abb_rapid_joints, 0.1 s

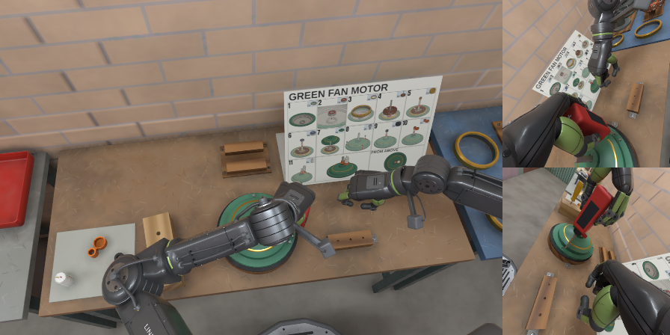R joints 78 54 -89 108 92 -49 -20, 448 -135 915, -1 0 -100, 35 94 0, 7, tips 18 31 106, 18 63 108, 7 43 74, -9 40 66, -21 39 60. L joints 64 33 -60 126 54 -86 40, 414 34 997, 2 0 -100, -77 63 -1, 35, tips 22 -23 124, 23 -74 125, 3 -72 125, -12 -88 122, -28 -87 109. Torso joints 430. Base. Camera 139 171 1799, 45 -6 -89, -13 -99 0
T_ROB_R: MoveAbsJ [77.6,53.6,-88.5,107.8,92.4,-49.0,-19.8], vmax, fine, tool0;
T_ROB_R: g_MoveTo 7.1;
T_ROB_R: Set_thumb [17.6,31.1,106.1];
T_ROB_R: Set_index [18.0,63.2,108.4];
T_ROB_R: Set_middle [6.5,43.2,73.8];
T_ROB_R: Set_ring [-9.5,40.1,66.1];
T_ROB_R: Set_little [-21.0,38.8,59.6];
T_ROB_L: MoveAbsJ [63.9,33.1,-60.2,125.5,53.5,-86.3,40.1], vmax, fine, tool0;
T_ROB_L: g_MoveTo 34.7;
T_ROB_L: Set_thumb [22.1,-23.0,123.9];
T_ROB_L: Set_index [23.2,-73.9,125.3];
T_ROB_L: Set_middle [2.9,-71.6,125.3];
T_ROB_L: Set_ring [-12.2,-87.7,121.9];
T_ROB_L: Set_little [-27.9,-87.1,109.4];
Set_torso [430.3];
Set_base [0.0,0.0,0.0];

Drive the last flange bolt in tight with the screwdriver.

T_ROB_R: g_MoveTo 7.2;
T_ROB_R: Set_thumb [17.5,30.9,105.9];
T_ROB_R: Set_index [18.0,63.8,108.3];
T_ROB_R: Set_middle [6.5,43.5,73.3];
T_ROB_R: Set_ring [-9.6,40.4,65.4];
T_ROB_R: Set_little [-21.6,38.7,59.2];
T_ROB_L: MoveAbsJ [65.7,33.0,-58.8,124.9,57.0,-86.7,37.9], vmax, fine, tool0;
T_ROB_L: g_MoveTo 20.1;
T_ROB_L: Set_thumb [24.0,-64.3,105.9];
T_ROB_L: Set_index [20.8,-45.1,115.3];
T_ROB_L: Set_middle [3.6,-57.6,120.6];
T_ROB_L: Set_ring [-12.2,-87.8,121.9];
T_ROB_L: Set_little [-27.7,-86.6,109.4];
Set_base [-0.1,0.0,0.0];
